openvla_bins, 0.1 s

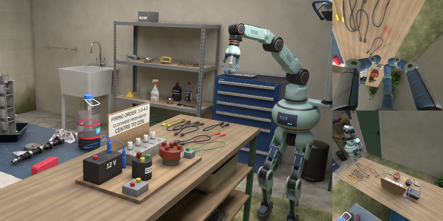R 377 -234 2125, -16 99 1, 74 13 -66, 15, tips 0 -26 146, 8 5 147, -9 5 147. Base. Camera 1491, 3 -97 -24

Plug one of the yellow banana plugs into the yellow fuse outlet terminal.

128 128 128 128 128 128 26 128 128 128 128 128 128 128 128 128 129 121 129
